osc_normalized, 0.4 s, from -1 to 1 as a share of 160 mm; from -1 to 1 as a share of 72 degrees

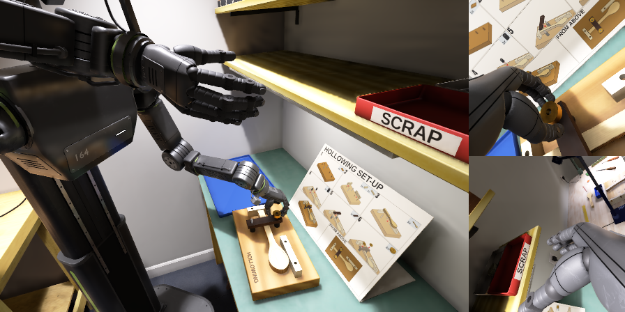R 515 -82 645, 74 65 -16, 59 -75 -30, 81, tips 13 -10 103, 18 89 104, 3 90 105, -11 90 102, -24 88 86. L 492 250 105, 0 -1 -100, -84 -54 0, 30, tips 12 -17 105, 20 -59 105, 5 -60 105, -8 -36 47, -18 -35 43. Base. Camera 619 -371 703, -34 80 -49, 93 35 -8

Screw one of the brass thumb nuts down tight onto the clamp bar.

[0.000, 0.004, 0.000, 0.000, 0.000, 0.000, -1.00, 0.000, 0.000, 0.000, 0.000, 0.000, 0.000, 0.000, 0.000, 0.000, 0.000, 0.000, 0.000, 0.000, 0.000, 0.000, -0.002, 0.002, -0.005, 0.000, 0.000, 0.000, 0.25, 0.000, 0.000, 0.000, 0.000, 0.000, 0.000, 0.000, 0.000, 0.000, 0.000, 0.000, 0.000, 0.000, 0.000, 0.000, 0.000, 0.000, 0.000]
